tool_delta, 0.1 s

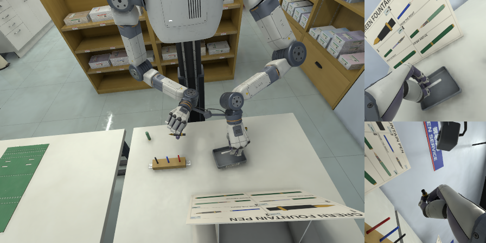R -109 587 411, -56 44 -70, 13 -79 -60, 0, tips 35 65 104, 20 42 63, 6 40 64, -10 38 59, -22 37 55. L 138 700 403, -1 100 0, -20 0 98, 1, tips 14 -37 124, 23 -53 126, 5 -53 125, -10 -43 56, -22 -42 51. Base. Camera 755, -9 76 64, 99 11 0

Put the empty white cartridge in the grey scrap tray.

R500500500t495515480i500500500m500500500r500500500l501500500 L500500507500500500499t502482493i498511496m500509496r500500500l500500500 B500500500
